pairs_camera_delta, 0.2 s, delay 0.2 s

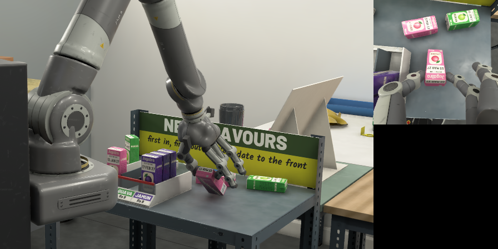R 56 130 1744, 21 84 51, 86 10 -51, 46, tips 0 -37 176, 30 94 176, 0 32 178, -30 95 176. Base. Camera 560, 3 -98 -20

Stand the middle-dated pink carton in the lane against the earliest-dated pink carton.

position x=+2 y=-7 z=+3 rotation rx=+0.2 ry=-0.5 rz=+0.2 grip=-15 thumb thumb_x=+0 thumb_y=+7 thumb_z=-2 index index_x=+0 index_y=+1 index_z=+0 middle middle_x=+0 middle_y=-11 middle_z=-3 ring ring_x=+0 ring_y=+0 ring_z=+0 | base forward=+0 left=+0 turn_left=+0.0
